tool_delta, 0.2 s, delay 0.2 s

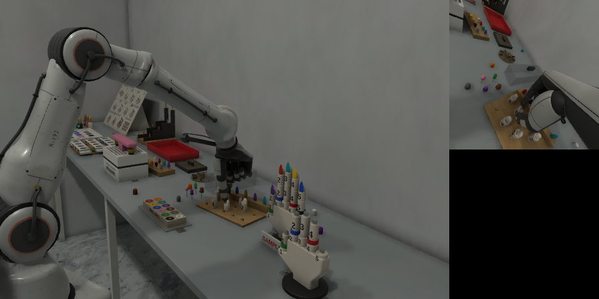R 14 456 1175, 1 100 3, 27 -4 96, 10, tips 21 44 176, 22 88 178, 9 62 106, -14 57 94, -30 56 85. Base. Camera 508, 0 26 97, 100 -2 0

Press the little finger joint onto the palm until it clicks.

R500499510500500499490t500507500i501493500m500500500r500500500l500500500 B500500500
